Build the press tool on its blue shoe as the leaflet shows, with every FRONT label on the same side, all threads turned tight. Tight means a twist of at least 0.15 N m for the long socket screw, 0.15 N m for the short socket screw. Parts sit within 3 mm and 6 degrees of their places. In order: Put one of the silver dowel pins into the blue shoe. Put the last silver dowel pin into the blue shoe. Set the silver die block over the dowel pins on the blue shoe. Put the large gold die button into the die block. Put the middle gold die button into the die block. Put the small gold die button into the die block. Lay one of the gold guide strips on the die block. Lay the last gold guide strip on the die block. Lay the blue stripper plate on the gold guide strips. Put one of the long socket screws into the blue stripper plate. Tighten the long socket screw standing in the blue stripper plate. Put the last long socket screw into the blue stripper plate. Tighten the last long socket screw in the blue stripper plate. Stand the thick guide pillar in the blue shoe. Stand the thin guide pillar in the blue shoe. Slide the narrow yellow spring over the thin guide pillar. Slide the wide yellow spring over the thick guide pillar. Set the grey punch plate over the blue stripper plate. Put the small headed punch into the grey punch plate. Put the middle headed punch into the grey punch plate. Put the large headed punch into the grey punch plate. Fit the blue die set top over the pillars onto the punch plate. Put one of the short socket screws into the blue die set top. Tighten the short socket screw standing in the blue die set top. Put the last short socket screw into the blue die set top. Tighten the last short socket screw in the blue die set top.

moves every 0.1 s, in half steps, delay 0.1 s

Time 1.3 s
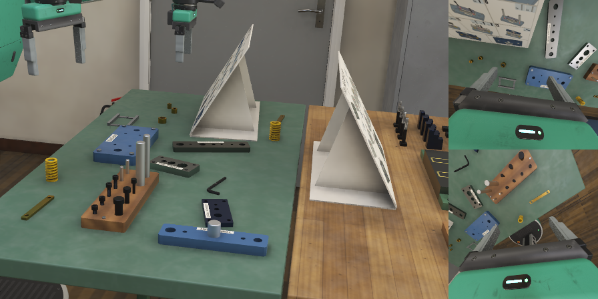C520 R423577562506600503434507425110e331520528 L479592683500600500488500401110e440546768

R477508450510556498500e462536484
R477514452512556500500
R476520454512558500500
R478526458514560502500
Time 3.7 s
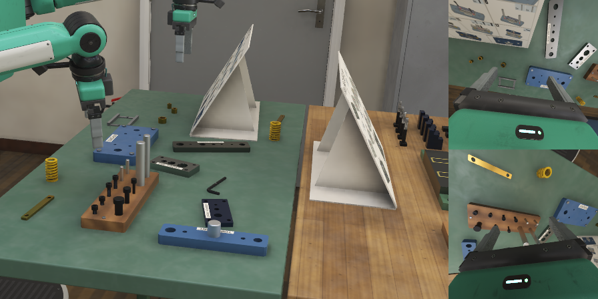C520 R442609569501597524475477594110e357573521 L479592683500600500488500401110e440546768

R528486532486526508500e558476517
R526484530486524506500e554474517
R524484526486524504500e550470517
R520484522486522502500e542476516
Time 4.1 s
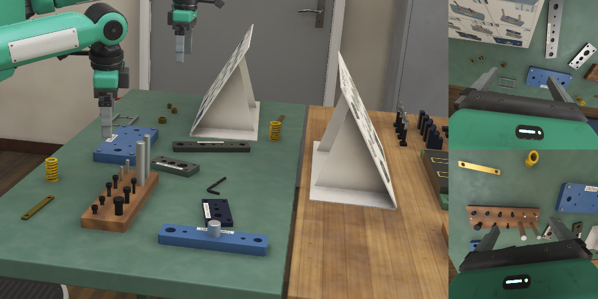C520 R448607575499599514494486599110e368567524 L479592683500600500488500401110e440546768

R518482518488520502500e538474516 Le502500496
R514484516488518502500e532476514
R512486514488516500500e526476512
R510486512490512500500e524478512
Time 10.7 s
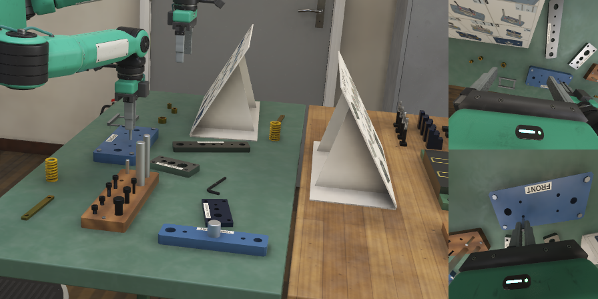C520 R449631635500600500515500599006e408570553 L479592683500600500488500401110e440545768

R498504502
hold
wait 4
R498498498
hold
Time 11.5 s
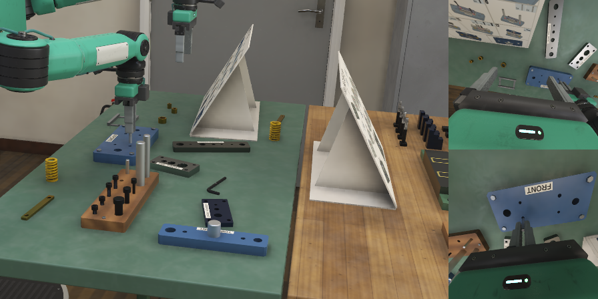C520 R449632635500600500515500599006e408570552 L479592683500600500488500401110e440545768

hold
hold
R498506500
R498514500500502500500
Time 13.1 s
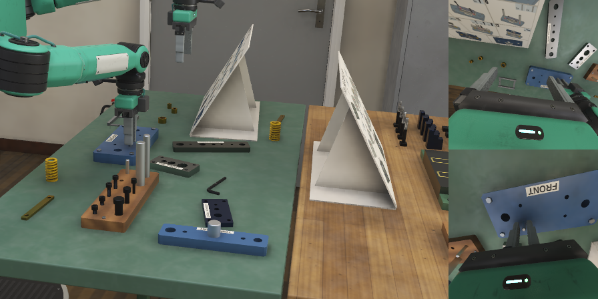C520 R449639635500600500516500599016e408573553 L479592683500600500488500401110e440545768

R498488502 L494496512
R498470502 L492496530
R498450494 L485492554
R498438478 L481488580
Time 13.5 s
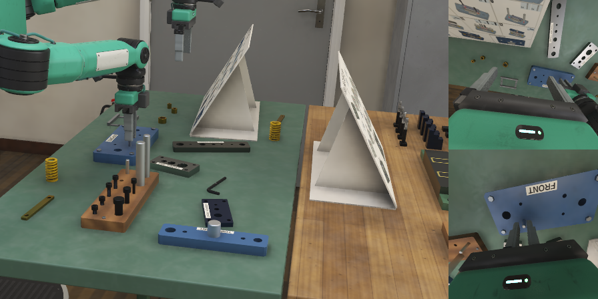C520 R450633634500600500516500599016e407570552 L478591689500600500488500401110e438546774

R503442450500500500505 L475486598
R507460418 L473486608
R509476396 L473486608
R509480390 L475484606
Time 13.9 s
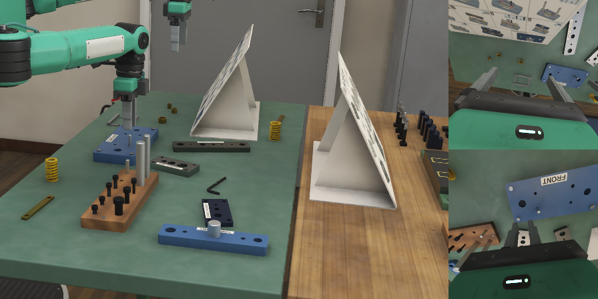C520 R451625619500600500516500599021e398566542 L473589711500600500488500401110e429547793

R509480392 L477490598e449508575
R509480392 L479502584e453508564
R509492404 L485514560e468508542
R507512424 L492522532e486514520
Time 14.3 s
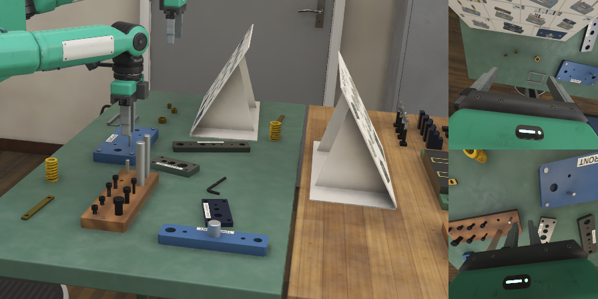C520 R453621596500600500516500599021e386565533 L469589728500600500488500401110e419549807

R505528452 L498520510500500500500e496512508
R502532478 L498512502
R500524496
R498510502
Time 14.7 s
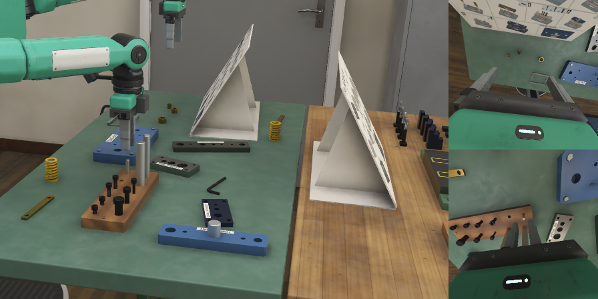C520 R454627590500600500516500599021e383568531 L469592730500600500488500401110e418551808

hold
L498498500
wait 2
L498498500
hold
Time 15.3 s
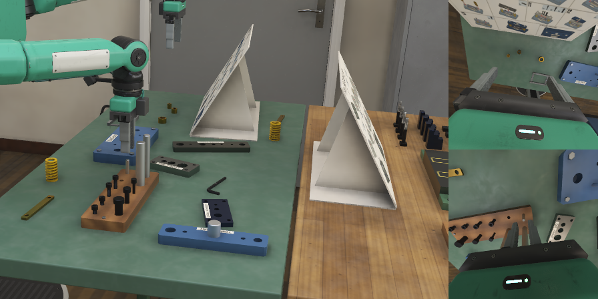C520 R454628590500600500516500599021e383568531 L469592730500600500488500401110e418551808

hold
hold
hold
L496496500
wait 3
R498514500500498500500
R498530502
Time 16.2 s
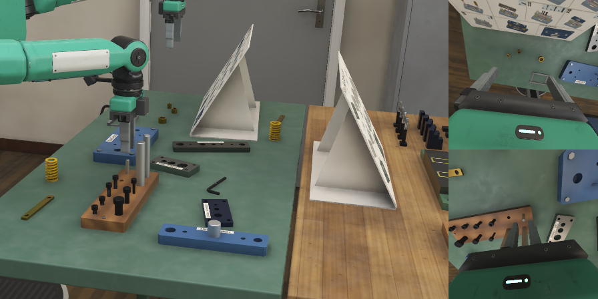C520 R454628590500600500516500599021e383568531 L469591730500600500488500401110e418550808

R496538502
R498534500e506508504
R498530500
R498524502
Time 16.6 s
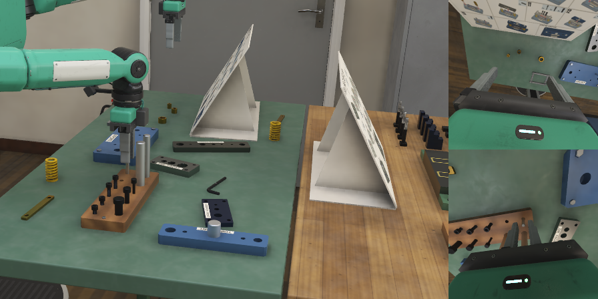C520 R454636590500600500515500599021e383570531 L469592730500600500488500401110e418551808

R496516500
R498504500
hold
R498496500500500500479
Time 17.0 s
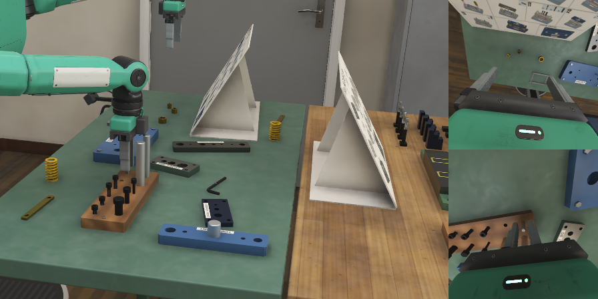C520 R454639590500600500515500599021e383571532 L469591730500600500488500401110e418550808

R498498500
hold
hold
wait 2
R498482500
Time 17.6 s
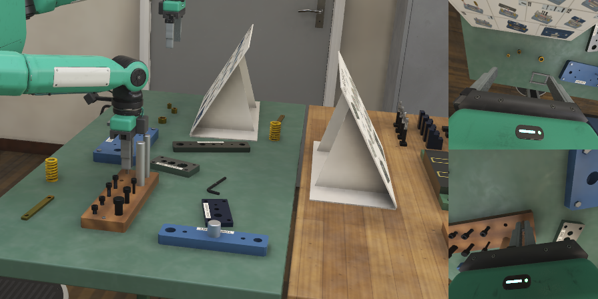C520 R454638590500600500515500599006e383571531 L469591730500600500488500401110e418550808

R498462502
R496442512
R494434526 L496498502
R489444556
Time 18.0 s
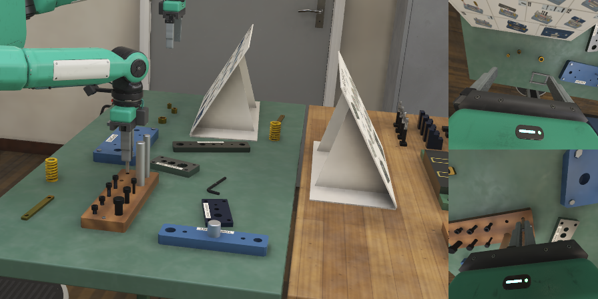C520 R454630592500600500515500599006e384568532 L469591730500600500488500401110e418551808

R483464584
R483478600e554488539 Le504502496
R483486604e558490543
R481488604e561494551
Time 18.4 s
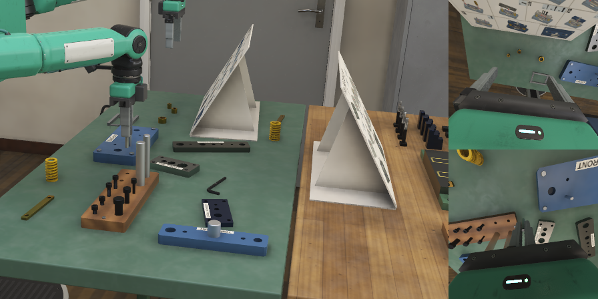C520 R451623609500600500515500599006e394565539 L468592730500600500488500401110e418551808

R479488602e559498553
R481488602e559498557
R481490602e559496563
R481490602e559496569
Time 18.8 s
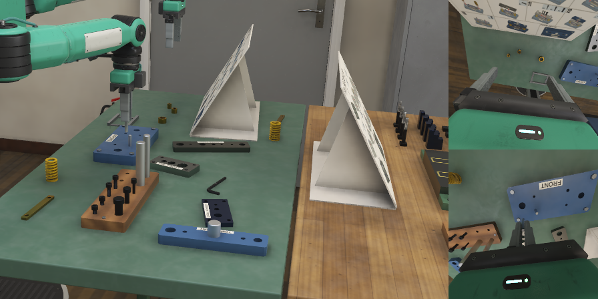C520 R447621631500600500515500599006e406564551 L468591730500600500488500401110e418550808

R481490600e555498571
R483502598e551500571
R483520588
R487538562
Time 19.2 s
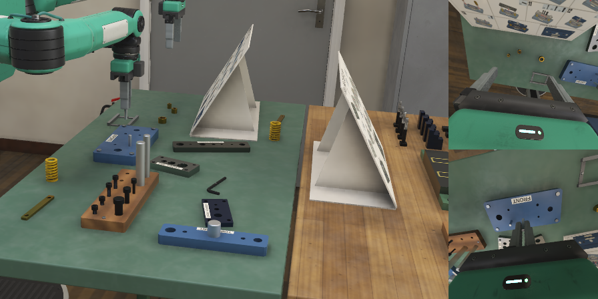C520 R444621652499600500515500599006e417564566 L468592730500600500488500401110e418551808

R492552534
R496546512
R498532502
R498514498
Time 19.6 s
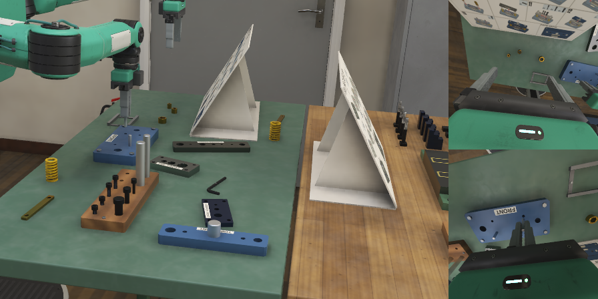C520 R443630659499600500515500599006e420569570 L469592730500600500488500401110e418551808

hold
hold
hold
R498500498
hold
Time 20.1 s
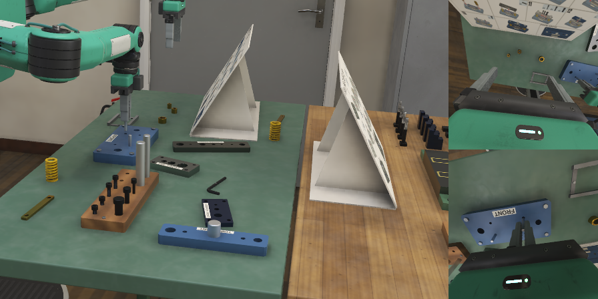C520 R443632659500600500515500599006e420570570 L468592730500600500488500401110e418551808

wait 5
R498498498
hold
hold
R496506498
R496514500500502498500
R496522500
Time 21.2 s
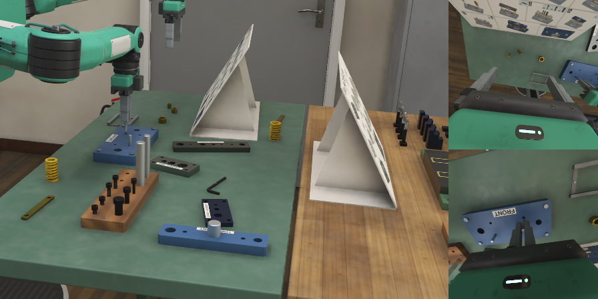C520 R443633659500600500515500599006e419571570 L468592730500600500488500401110e418551808

R496524500
R498524498
R498518498
R498510498
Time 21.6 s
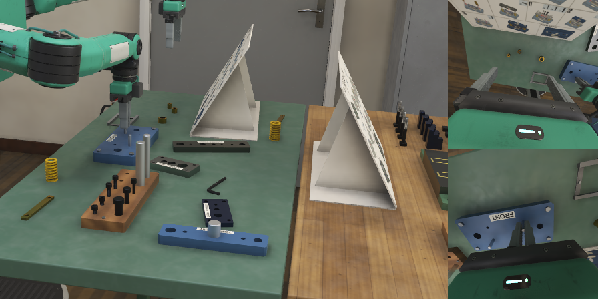C520 R443638659500600500516500599006e419573570 L468592730500600500488500401110e418551808

hold
hold
R498500498500500500510
hold
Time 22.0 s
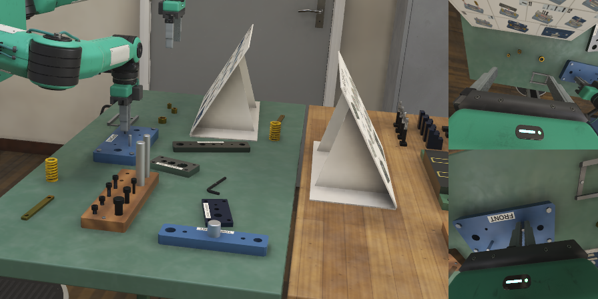C520 R443639659500600500516500599008e419573570 L468592730500600500488500401110e418551808

hold
hold
R498488498
R498470498
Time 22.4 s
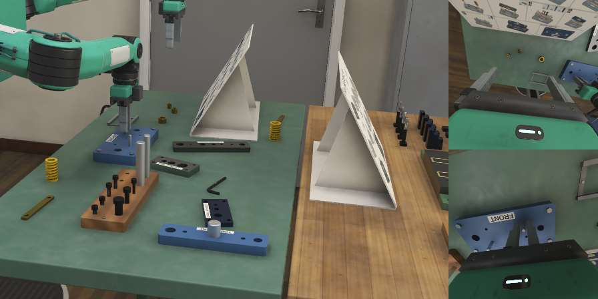C520 R443638659500600500516500599016e419573570 L468592730500600500488500401110e418551808

R500446496500494500500
R502428492500486500500
R512434480500468500540
R522462466500442500540
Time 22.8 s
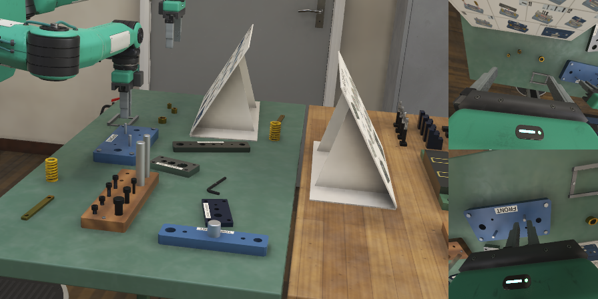C520 R444626657500600500504500600027e419567568 L468592730500600500488500401110e418551808

R530488456500426500540
R534498454500420500522
R534500454500420500500e486498478
R534500454500420500500e488498480
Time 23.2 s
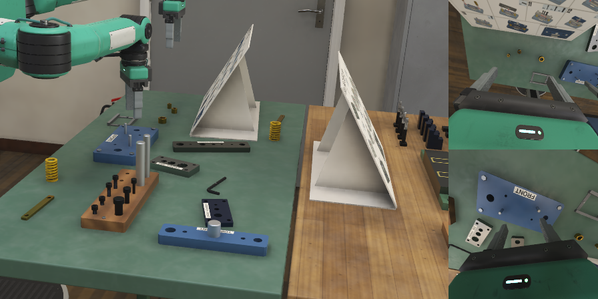C520 R451624648500600500450500587070e415566563 L469592730500600500488500401110e418551808

R534500454500420500500e486498482
R532502454500420500500
R532500454500418500500
R532500454500418498500
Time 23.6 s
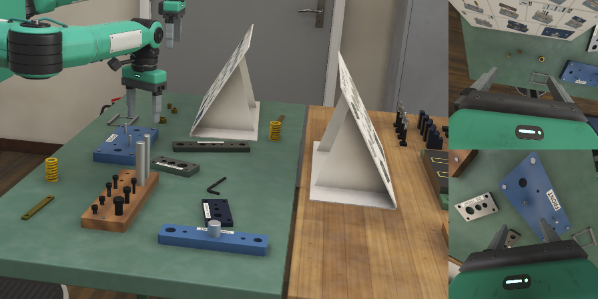C520 R459625639500600501410499544070e412566558 L468592730500600500488500401110e418551808

R532500454500420498500
R534502454500420500500
R534502454500420500500
R532500456500420500500
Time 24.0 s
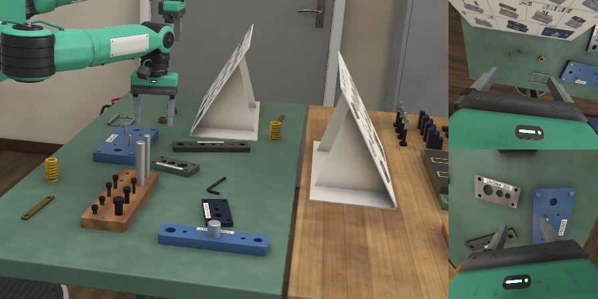C520 R467626629500600501401500486070e410567555 L468592730500600500488500401110e418551808

R532498456500420498500e496496494
R534500456500420498500
R534502454500420498500
R532504456498422500500
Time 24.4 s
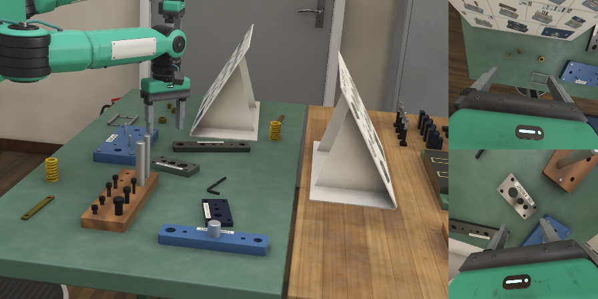C520 R474626620500600501425501434070e409566553 L468592730500600500488500401110e418551808

R526518462498432500500
R518542474500452500500
R510554486500472498500
R504546494500488498500
